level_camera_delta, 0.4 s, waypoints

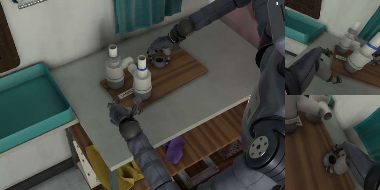R 64 1135 1249, 0 100 0, -96 0 28, 45, tips 15 16 124, 24 76 125, 5 76 125, -10 40 61, -21 40 55. L -66 1097 945, 36 57 74, 90 0 -44, 86, tips 15 4 124, 24 -97 125, 6 -97 125, -10 -40 66, -22 -39 60. Base. Camera 1165, -1 74 68, 100 1 0

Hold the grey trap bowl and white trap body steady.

R500475500500500500486t504542486i497477494m500478493r500501496l500501497 L509505521t500501500m500500500r500500500l500500500 B500500500
